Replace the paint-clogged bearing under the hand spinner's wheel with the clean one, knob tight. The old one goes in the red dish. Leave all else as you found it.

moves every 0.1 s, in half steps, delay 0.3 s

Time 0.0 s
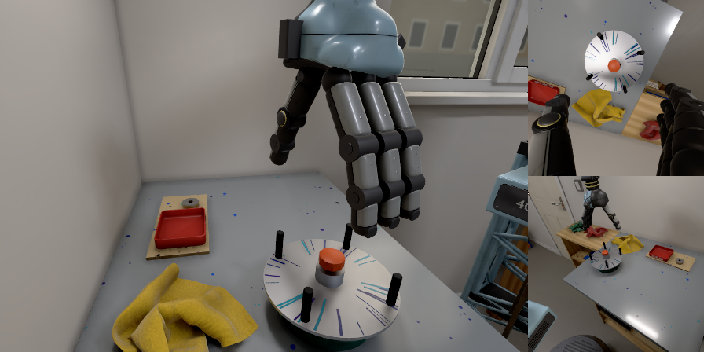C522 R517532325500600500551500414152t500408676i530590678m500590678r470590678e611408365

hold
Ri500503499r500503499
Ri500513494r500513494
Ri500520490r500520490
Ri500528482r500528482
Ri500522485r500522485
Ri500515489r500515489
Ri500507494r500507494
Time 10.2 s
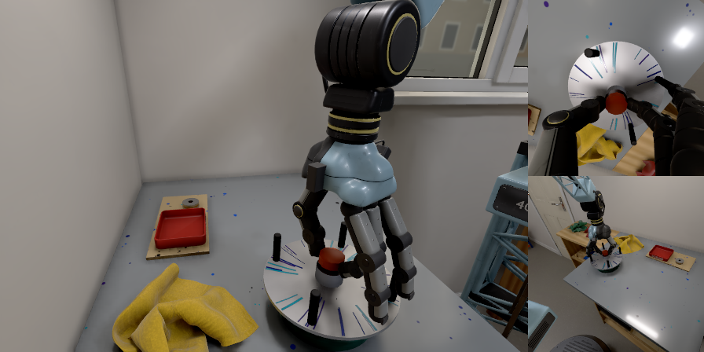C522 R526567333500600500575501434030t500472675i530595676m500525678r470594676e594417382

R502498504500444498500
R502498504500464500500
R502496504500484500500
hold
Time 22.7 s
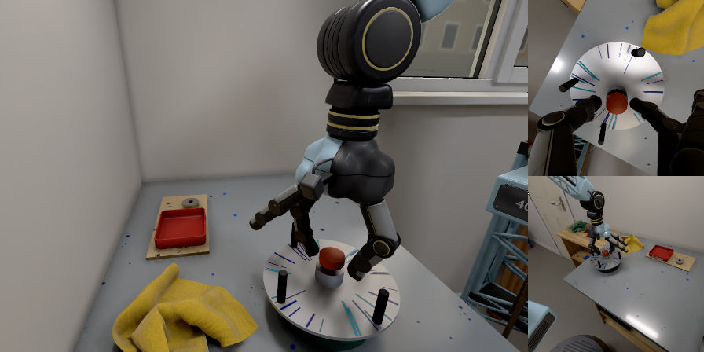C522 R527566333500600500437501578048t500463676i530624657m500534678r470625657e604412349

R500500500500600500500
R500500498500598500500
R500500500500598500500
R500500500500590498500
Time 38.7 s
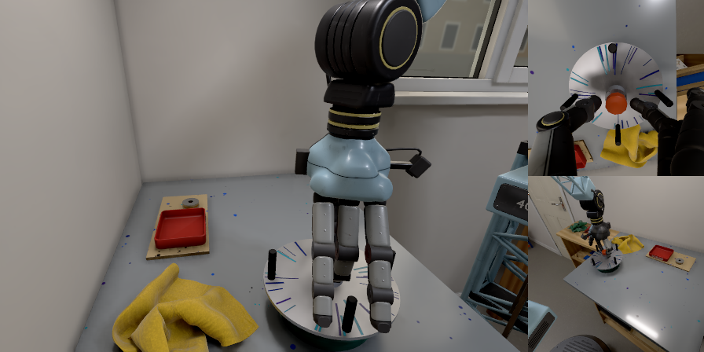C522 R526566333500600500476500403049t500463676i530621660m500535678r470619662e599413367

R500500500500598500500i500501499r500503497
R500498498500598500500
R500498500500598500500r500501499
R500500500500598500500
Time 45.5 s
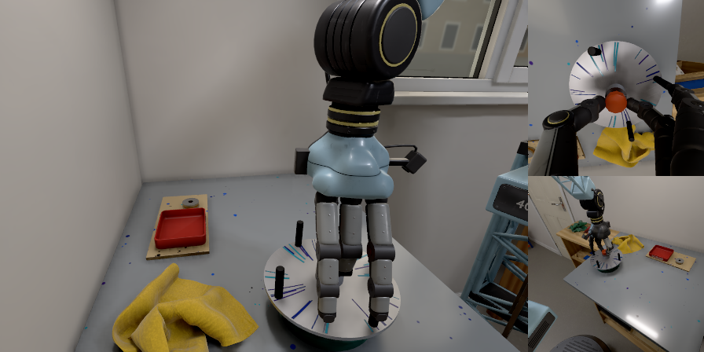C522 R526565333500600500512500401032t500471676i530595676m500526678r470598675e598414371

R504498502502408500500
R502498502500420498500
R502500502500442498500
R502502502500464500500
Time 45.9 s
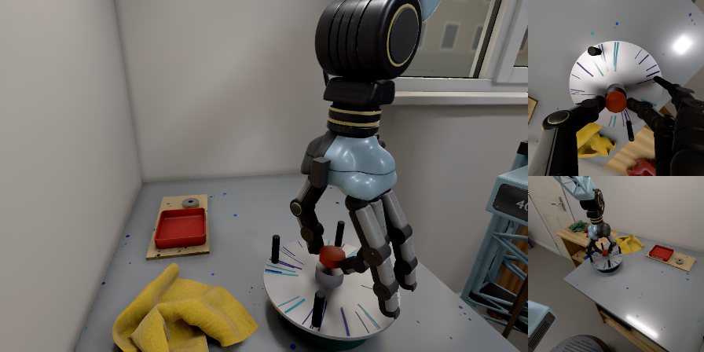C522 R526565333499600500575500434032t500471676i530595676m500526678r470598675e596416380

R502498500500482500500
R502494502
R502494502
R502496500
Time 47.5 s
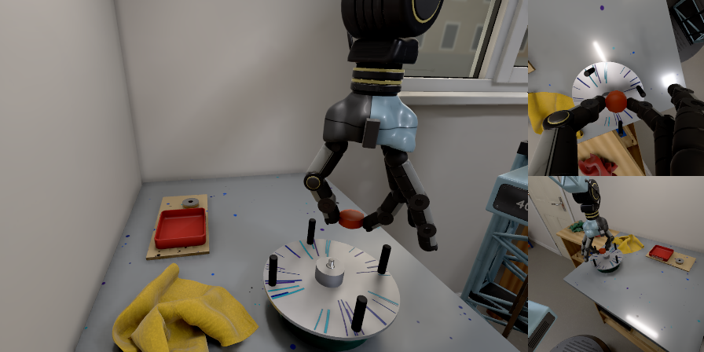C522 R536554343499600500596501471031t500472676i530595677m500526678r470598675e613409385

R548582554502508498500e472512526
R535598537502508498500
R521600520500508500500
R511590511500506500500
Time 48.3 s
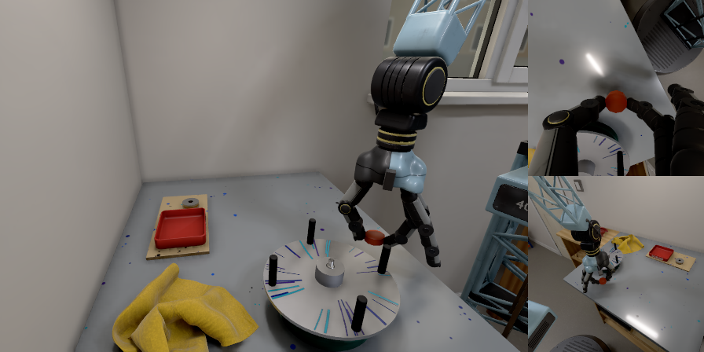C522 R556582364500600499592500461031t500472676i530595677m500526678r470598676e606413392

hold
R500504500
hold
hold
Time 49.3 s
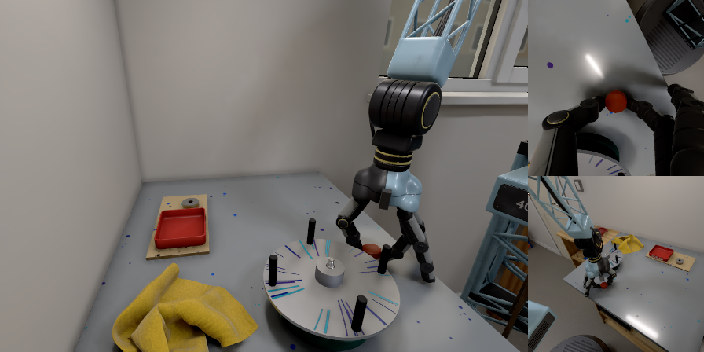C522 R556587364500600500592500461033t500470676i530595677m500526678r470598676e602415391

R500476500t500495500i500502499m500505500r500502499
R498448498t500490500i500516491m500510500r500514492
R494418494500504500500t500487500i500519489m500513500r500516491
R489404487500508500500i500519488r500514491
R474404472500510500500i500515489r500508494
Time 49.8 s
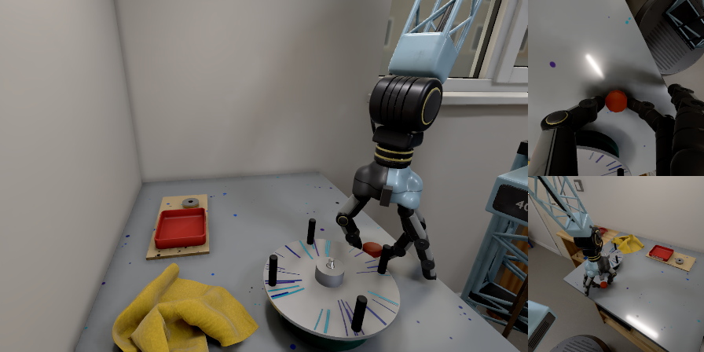C522 R556582364500600500592500461042t500466676i530598675m500532678r470602674e607412391

R461414457498512498500i500512491r500505496
R446430442498512498500r500505496
R435446433498510500500r500505496
R430462426500510500500i500501499r500505496
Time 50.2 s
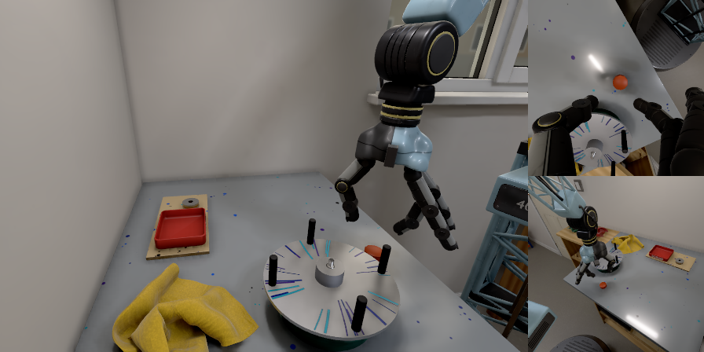C522 R551563359499600500589501455062t500457676i530620661m500541678r470614666e622406385

R428474424500510500500r500505496
R430482426500510500500r500505496
R435490431500508500500i500502498r500505496
R452510448500508500500r500505495
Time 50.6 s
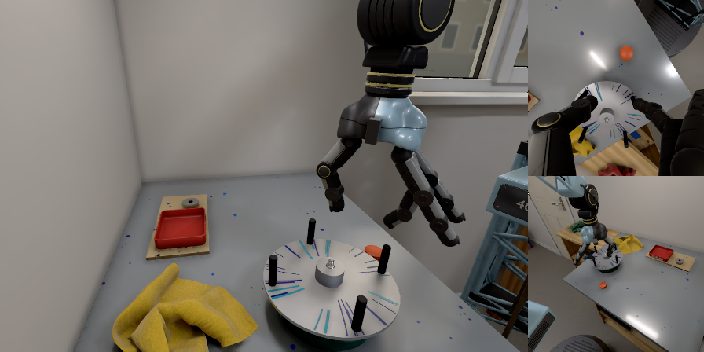C522 R540555347500600500586500449062t500456676i530624658m500542678r470616664e618407383

R468530467498506502500r500505496
R485532487498504502500
R494520496
Rr500504496
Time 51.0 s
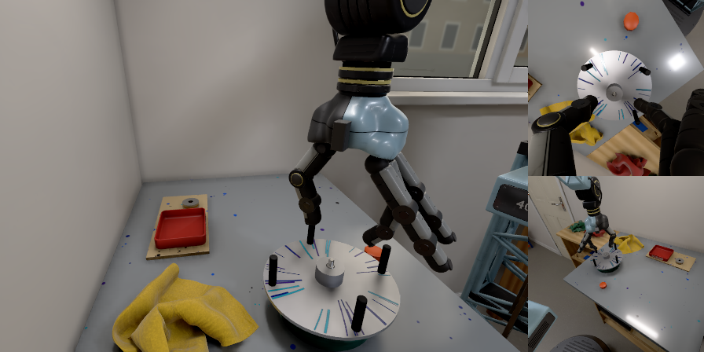C522 R527556334501600500583500444062t500456676i530623659m500542678r470620661e602413382

hold
hold
Rr500504496
R500502500t500502500i500502498m500499500r500503497
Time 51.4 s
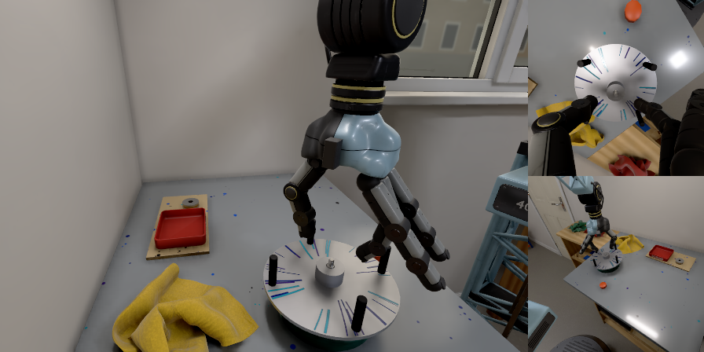C522 R526559333500600500582500443062t500456676i530623659m500542678r470622659e600414382

R500512500t500505500m500495500
R500526500
R500542500t500505500m500495500
R500548500t500505500m500495500
R500546500t500505500m500495500
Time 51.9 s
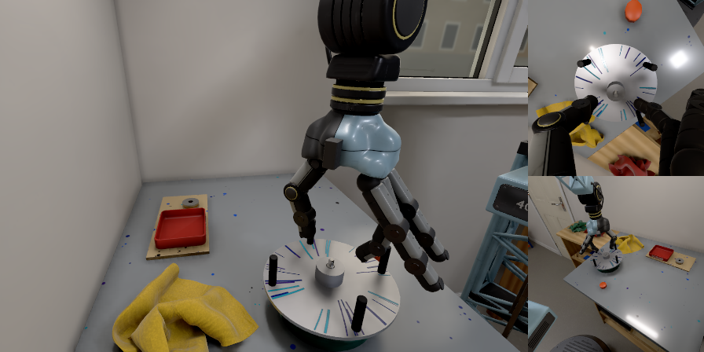C522 R526560333500600500582500443060t500457676i530622659m500541678r470621660e599414382

R500538500t500505500m500495500
R500526500t500505500m500495500
R500514500t500505500m500496500
R500504500t500505500m500496500
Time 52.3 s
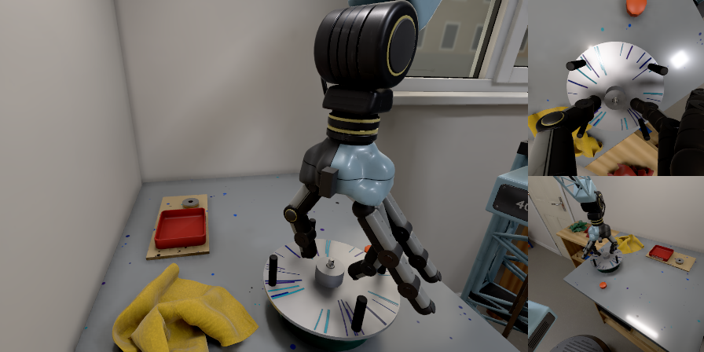C522 R526569333500600500582500443047t500464676i530622660m500534678r470621661e592419382

Rt500499500m500500501
Rt500510497i500501499m500485495r500502498
Rt500521493i500498502m500470488r500499501
Rt500529489i500494505m500459481r500495504
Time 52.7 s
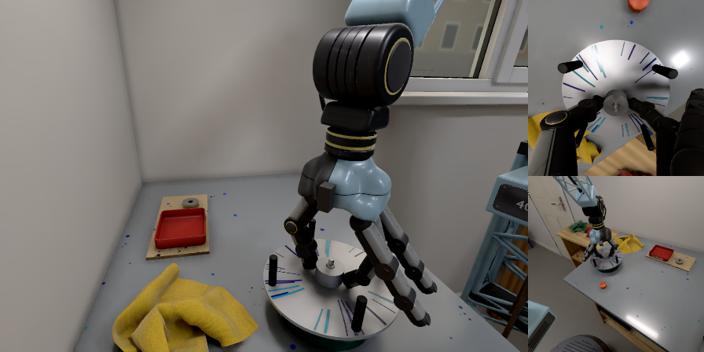C522 R526572333500600500582500443040t500467676i530622660m500530678r470621661e590419382

Ri500492506r500493505
R500496500t500528489i500491507m500459481r500492506
R500480500i500493505r500492506
R500462500i500493505r500492505e523486508
R500448500i500496502r500495503e533480509
R500442500i500497502r500499501e536480505
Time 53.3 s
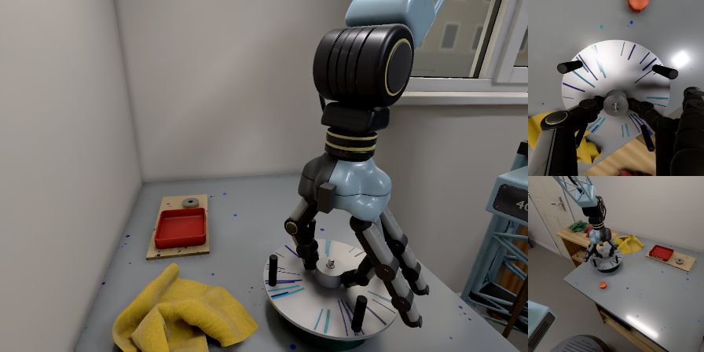C522 R527572333500600500582500443035t500469675i530613667m500528677r470612667e591419382

R500438502i500498501r500496502
R501436510i500496502r500496502
R501448534500502500500i500497502r500498501
R499464562i500496502r500497501
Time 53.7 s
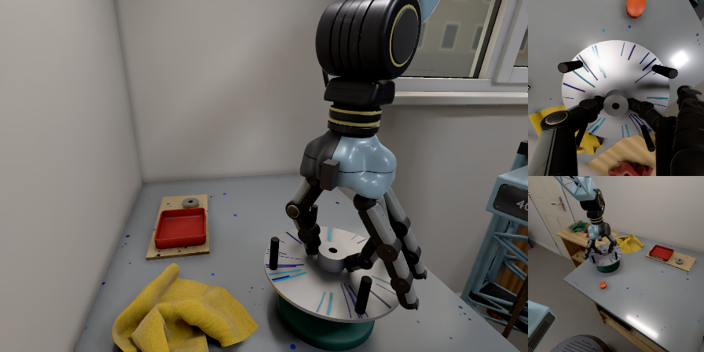C522 R526564333500600500582500443035t500469675i530607671m500528677r470607671e596416383

R497488588500502500500
R498508604
R499520610500502500500i500497501r500495502
R499520612
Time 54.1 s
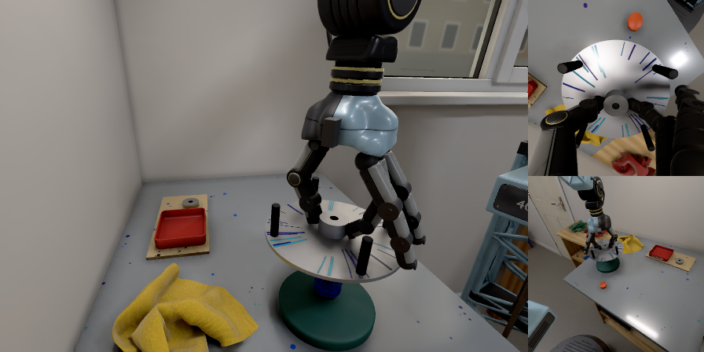C522 R526554339500600500582500442035t500469675i530604672m500528677r470603673e605412384

R499518612502504500500i500497501r500495502
R499520610i500496502
R500528606
R500538604500502500500
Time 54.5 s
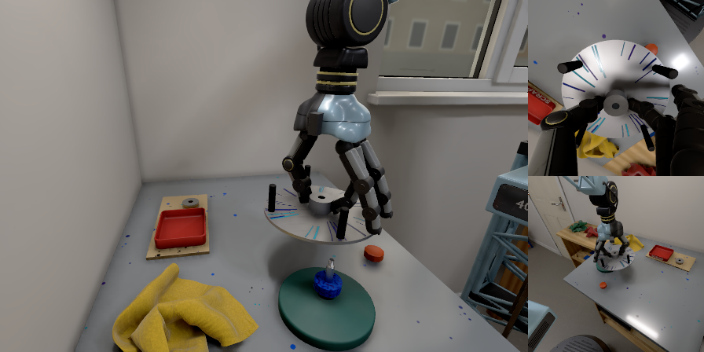C522 R526557361500600499581500441035t500469675i530599674m500528677r470597675e609412392

R497558590e474530556
R498574572502502500500e460538553
R498584546502502500500e451540538
R500578526502502500500
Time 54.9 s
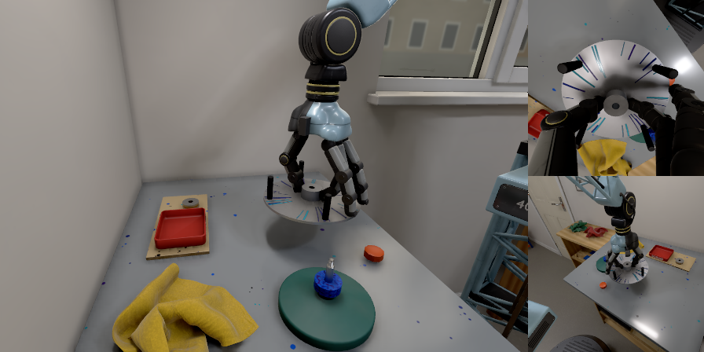C522 R526563383500600499580500440035t500469675i530596676m500528677r470595676e609414401

R501560508
R500540500
R500520498
R500510498
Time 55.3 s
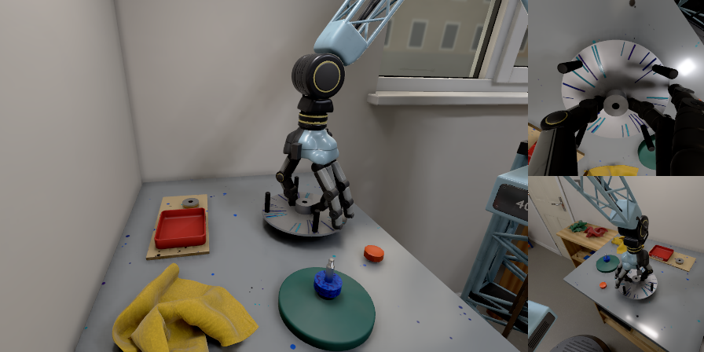C522 R526581394500600500579500439035t500469675i530596676m500528677r470595676e598424410

hold
hold
hold
R500502500t500521493i500499500m500468488
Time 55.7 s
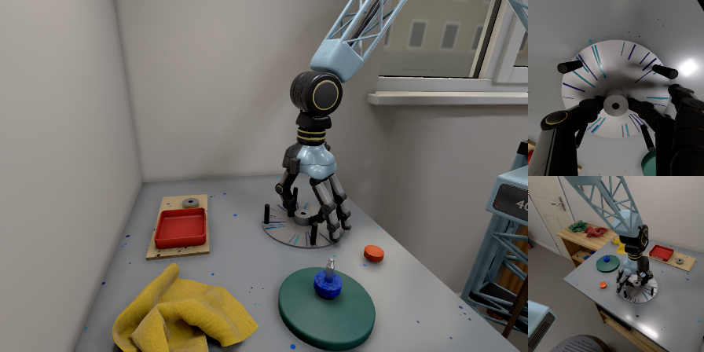C522 R526586394500600500579500439035t500469675i530596676m500528677r470595676e595425411

Rt500507498m500489497
R502500500500498500500t500499500i500501500m500500501
Ri500501500m500501500
Rt500499500
R500498500
R500472500t500498500m500502500
R500442500t500493500i500509495m500507500r500510495
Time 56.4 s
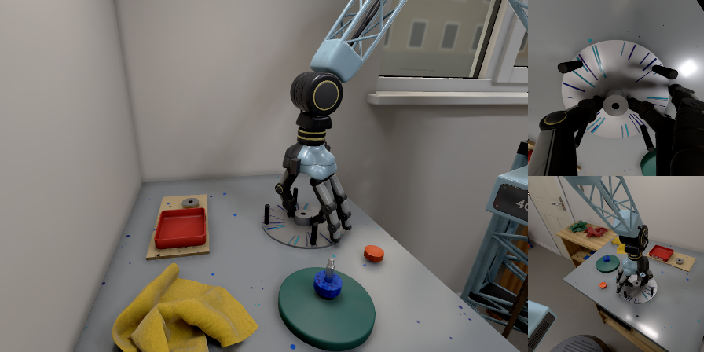C522 R526586394500600500580500440039t500467675i530596676m500529678r470595676e595425411

R500412496t500488500i500516491m500513500r500519489
R501402486t500487500i500521487m500514500r500520488
R501416460500502500500t500491500i500516489m500509500r500519487
R501440430i500513490r500513491
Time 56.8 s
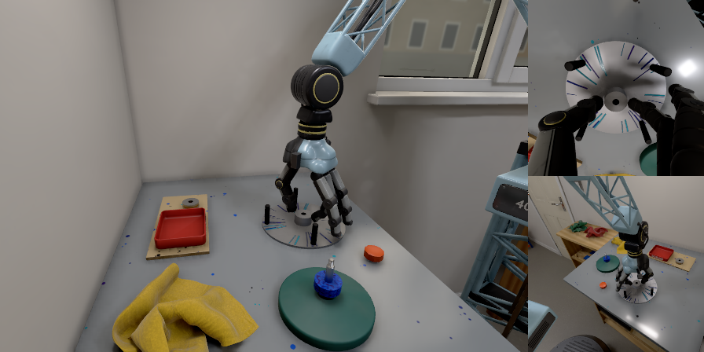C522 R526578394500600500580500440047t500464676i530600674m500534678r470599674e602420409

R500466404i500509493r500508494
R498482392i500506495r500504497
R501490386498502500500r500501499
R501492384r500503497
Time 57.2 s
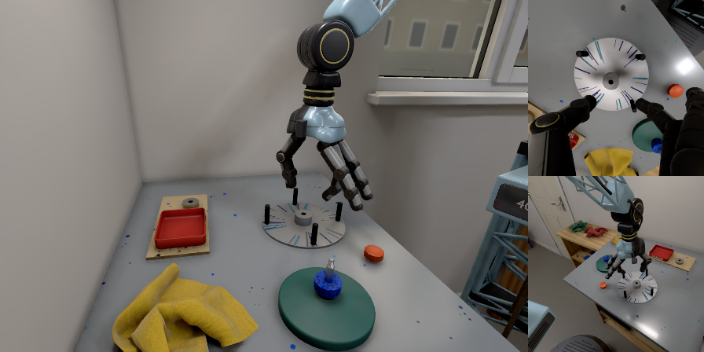C522 R526564387499600500579501439067t500454675i530618662m500544678r470620661e609415402

R503490386i500502498r500502498
R503490386500500500500
R501492386500502500500r500503497
R500494392i500503497
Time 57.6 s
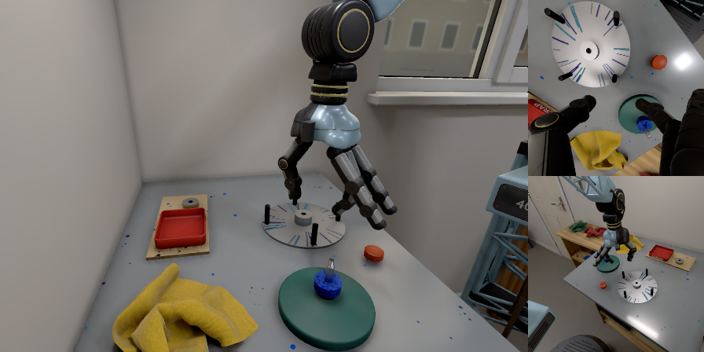C522 R526561361500600500578500438068t500453675i530623659m500545678r470623659e606413390

R501504412
R501512438498500500500
R500516468
R499514488
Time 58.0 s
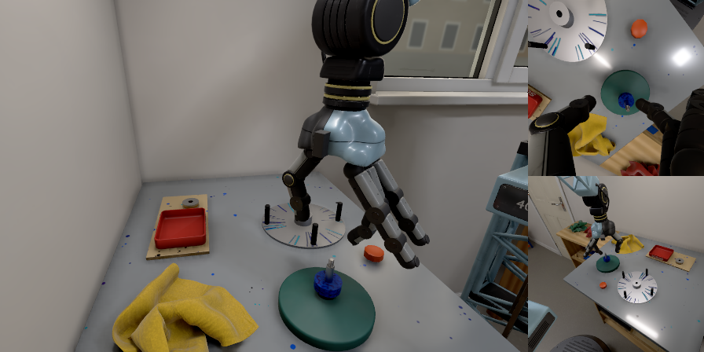C522 R526559341500600501578501437068t500453675i530623659m500545678r470622659e602413384

Re491506509
hold
hold
R502500500
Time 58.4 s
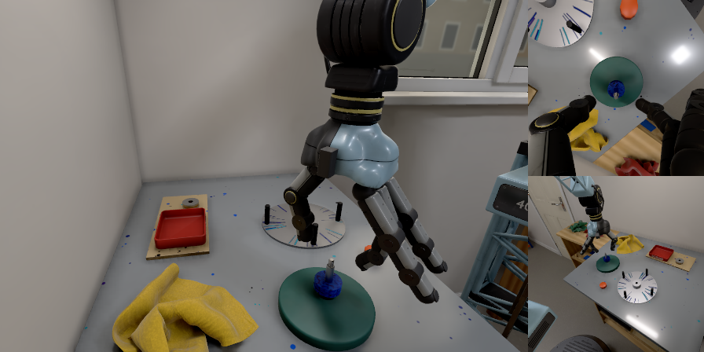C522 R526562333500600500578500437068t500453675i530622659m500545678r470622659e598415381

hold
hold
R500512500t500503500i500502498m500497500r500502498
R500524500t500505500m500495500
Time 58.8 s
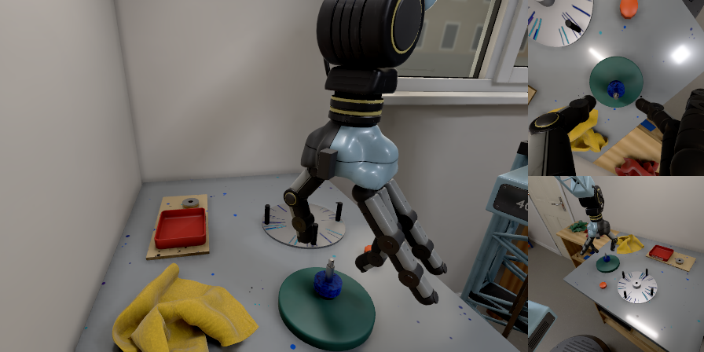C522 R526562333500600500578500437068t500453675i530622659m500545678r470622659e597415382

R500540498
R500548498t500505500i500503497m500495500r500503497
R500550500t500505500m500496500
R500546500t500505500m500496500
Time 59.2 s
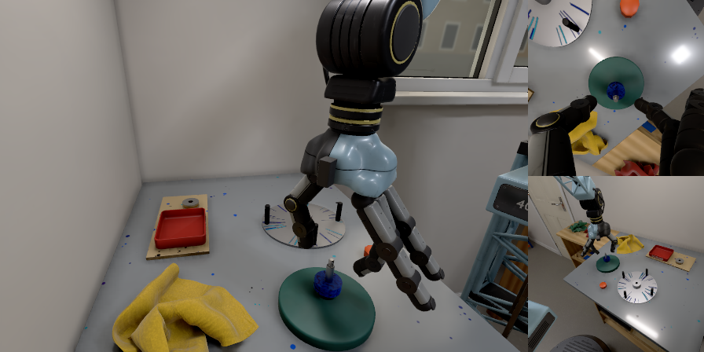C522 R526565333500600500578500437063t500456676i530621660m500542678r470621660e596416382

R500536500t500505500m500496500
R500526498t500505500m500496500
R500516500t500505500m500496500
R502508502t500505500m500496500
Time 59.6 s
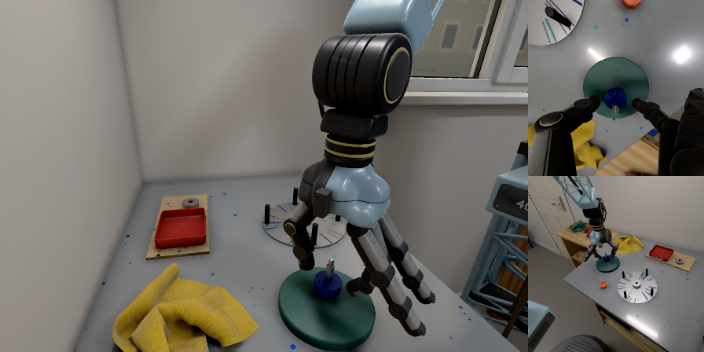C522 R527576333500600500578500437052t500461676i530621660m500537678r470621660e588421381

R502504500t500505500m500496500
Rt500505500m500496500
Rt500499500m500496500
Rt500499500m500496500
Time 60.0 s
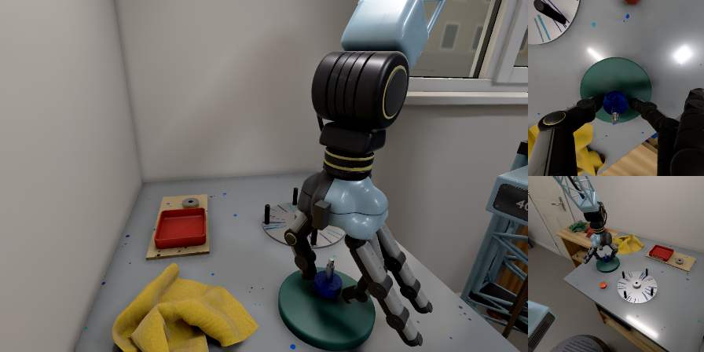C522 R527578333500600500578500437043t500466676i530621660m500533678r470621660e586422381

Rm500496500
R500500500m500500501
R500496500t500515496i500502498m500480494r500502498
R500482500t500529489i500499501m500460481r500499501
R500466500t500539482i500495504m500446467r500495504
R500452500i500493505r500493506
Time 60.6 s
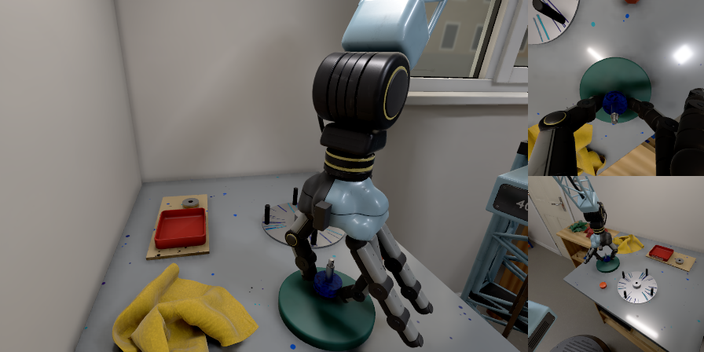C522 R527578333500600500578500437037t500467676i530621661m500527678r470621661e586422380

R500446500t500539483i500492506m500446467r500492506
R500438500t500538483i500492506r500493505
R500436500i500492505r500495503
R498438500i500495503m500445466
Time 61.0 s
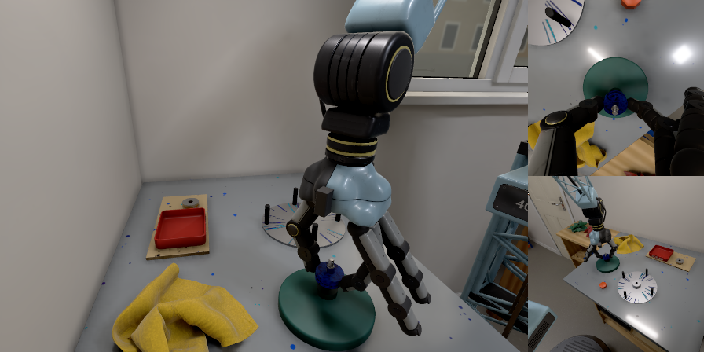C522 R527573333500600500578500437033t500469675i530614666m500526678r470615665e590420381

R492450505
R470474522i500496502r500504498
R447490538
R422506554500502498500i500495503
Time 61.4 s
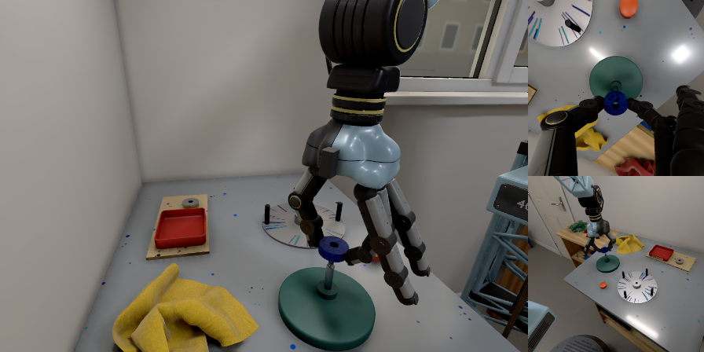C522 R526561333499600500578501437033t500470675i530606671m500526678r470604673e598415381

R409512561i500495502
R407516565i500496502r500499500
R405516565
R405514565i500496502r500498501
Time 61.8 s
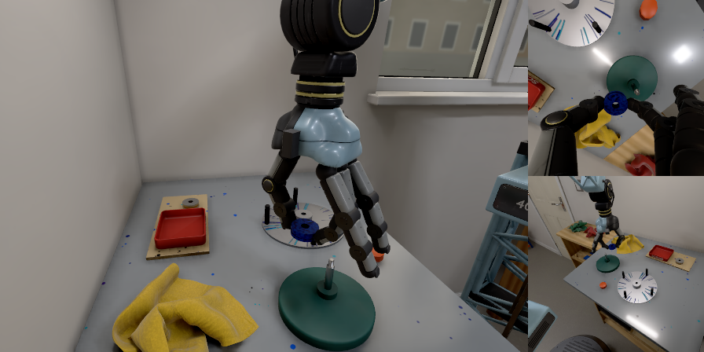C522 R514559341500600500577500437033t500470675i530602673m500526678r470608671e595417385

R405516565i500497501r500495503e447550538
R405514565500502502500
R405516565i500498500
R405514563
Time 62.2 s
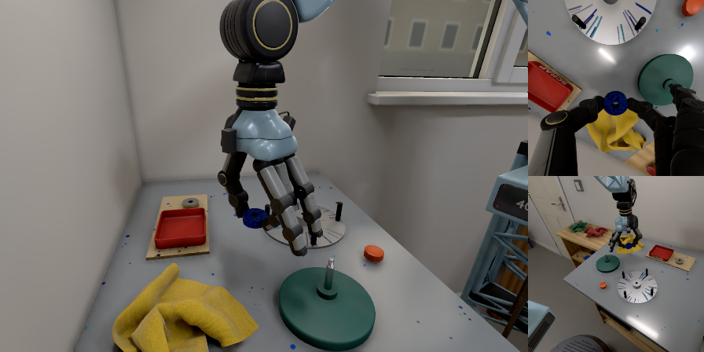C522 R493563356501600500577499437033t500470675i530596676m500526678r470605672e581429394

R405514563
R407514563
R409516561
R426522550
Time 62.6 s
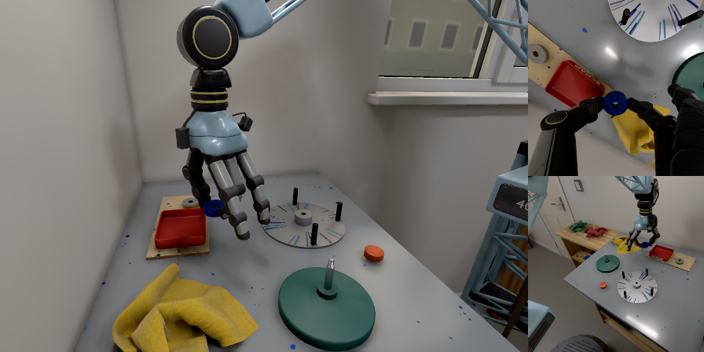C522 R476565367501600499577499436033t500470675i530594676m500526678r470602674e572438399

R445528536502502502500
R471524518
R490514505
hold
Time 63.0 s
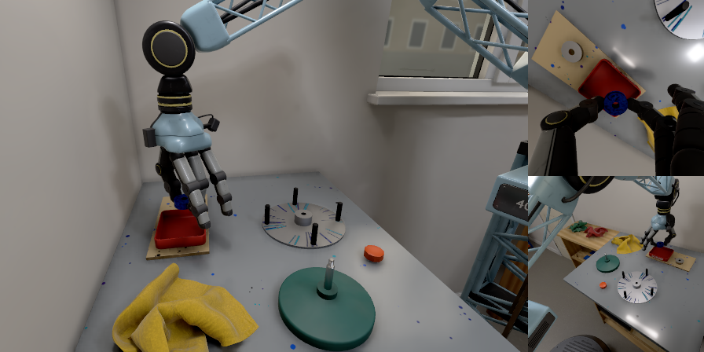C522 R459570379501600499577499436033t500470675i530594676m500526678r470601674e562451403

R502500500
R500500500500500502500
hold
hold
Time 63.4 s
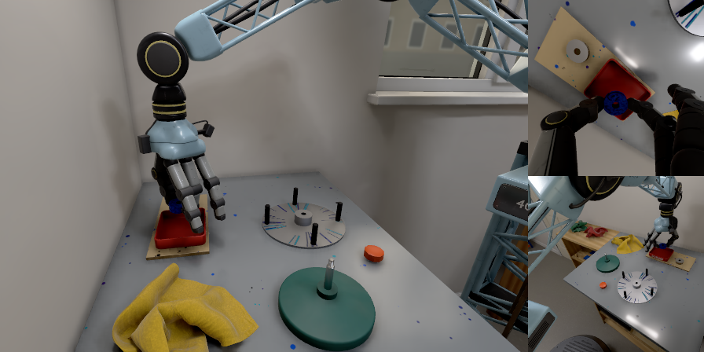C522 R456572381500600500576500435033t500470675i530594676m500526678r470601674e559455403

hold
hold
R504516498
R508534497
R506546496
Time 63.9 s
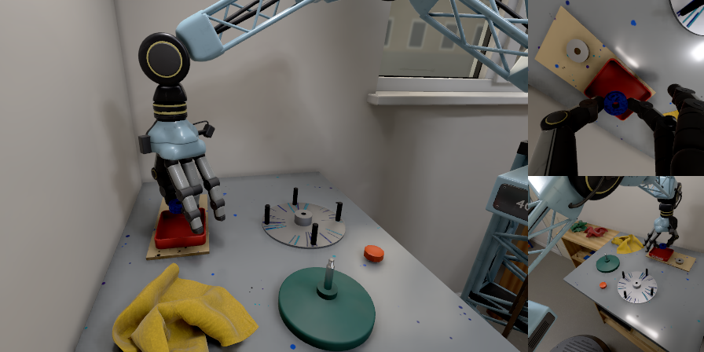C522 R456573381500600500576500435033t500470675i530594676m500526678r470601674e559455403

R502542496
R500532498
R500522498
R500512500
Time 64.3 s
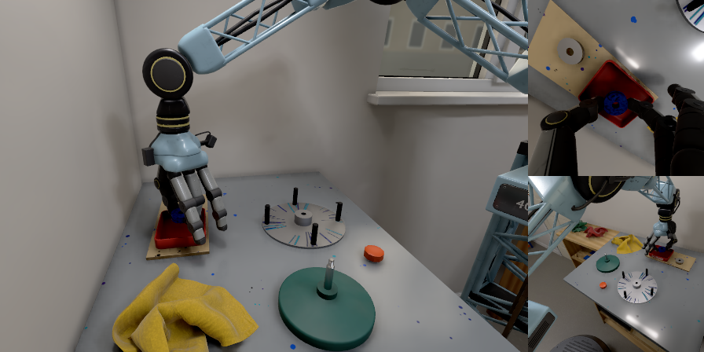C522 R457579380500600500576500435033t500470675i530594676m500526678r470601674e558456403

R502508500
R500504500
R500502500
hold
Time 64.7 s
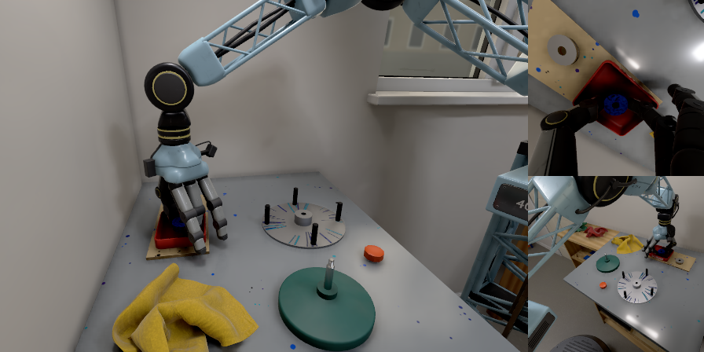C522 R457584380500600500576500435033t500470675i530594676m500526678r470601674e557459403

hold
R500500500500498500500t500528489m500456477
Rt500510498m500483495
R500500500500498500500t500499500m500500501
hold
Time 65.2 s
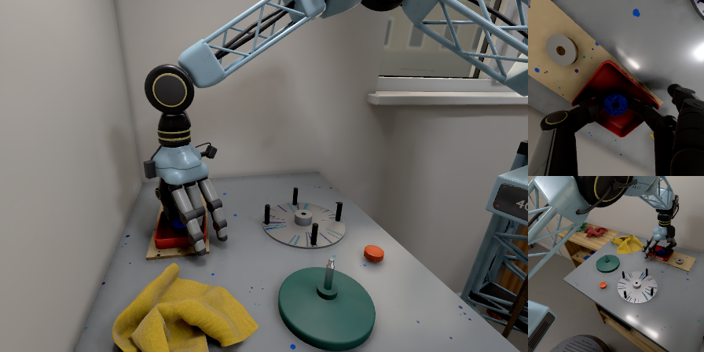C522 R457584380500600500577500436033t500470675i530594676m500526678r470601674e556459403

Rm500501500
R502498498t500501499
R502478498t500499499i500502499m500503499r500502499e508492505
R502456502t500494500i500511495m500509500r500509495
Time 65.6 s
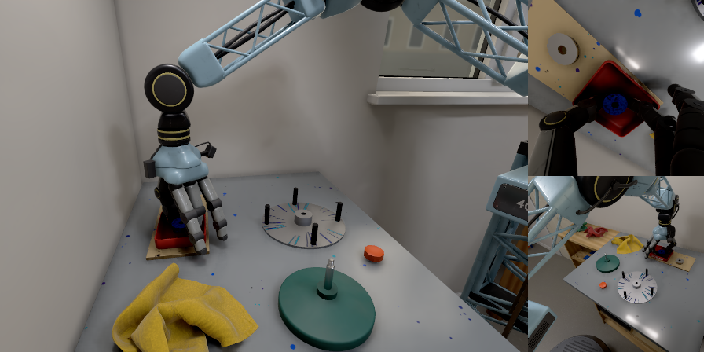C522 R457584380500600500577500436038t500467675i530594676m500528679r470601674e556459403

R499444516500494500500t500490500i500516491m500511499r500513491
R495452536500488500500t500492501i500521488m500508500r500511492
R493476564500484500500t500496501i500519487r500506495
R491494586500482500500i500514490r500515488
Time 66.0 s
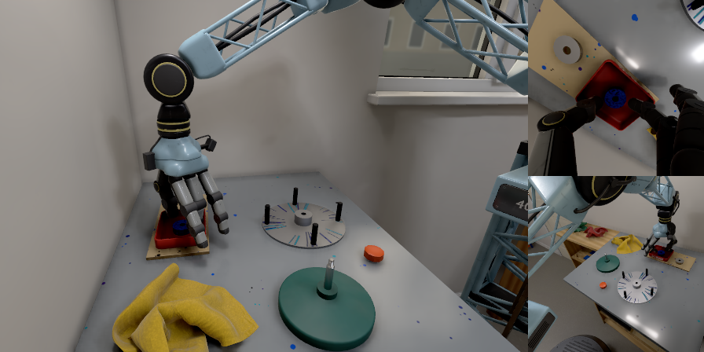C522 R458579380500600500577500437045t500464675i530600673m500533678r470607671e558458404

R490506598500480500500
R491510596500480500500i500504497
R492516578500482500500r500505496
R496522556500486500500i500501499
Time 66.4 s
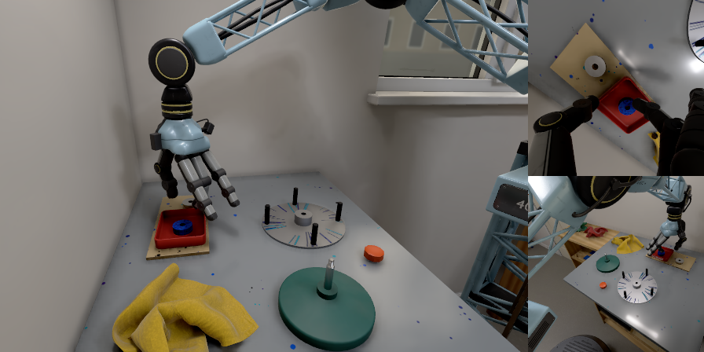C522 R456574396500600500585500448057t500459676i530623658m500539678r470619662e561458412

R496520528502492500500
R499514510502496500500r500501499
hold
hold
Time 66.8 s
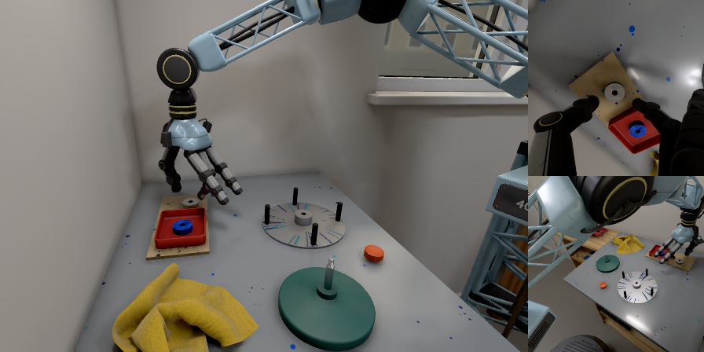C522 R455578409500600500590500457057t500459676i530623658m500539678r470624658e561463418

hold
hold
R500510500t500502500m500498500
R502522500t500505500m500495500
R502530500t500505500
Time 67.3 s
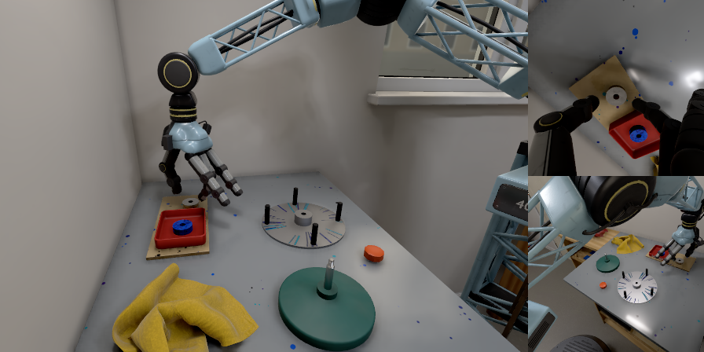C522 R455579409500600500591500458057t500459676i530623658m500539678r470625657e560464418

R502528500t500505500m500495500
R502520500t500505500m500495500
R502512500t500505500m500495500
R500504500t500505500m500495500
